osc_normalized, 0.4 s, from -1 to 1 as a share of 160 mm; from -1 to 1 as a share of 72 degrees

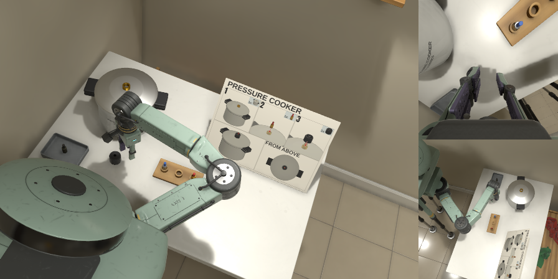R 606 110 865, 0 0 -100, -62 -78 0, 34. Base. Camera -121 -265 2185, 56 9 -83, 34 -93 13

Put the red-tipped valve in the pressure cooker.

[0.097, -0.569, 0.040, 0.001, -0.003, -0.296, 0.44, 0.000, 0.000, 0.000]
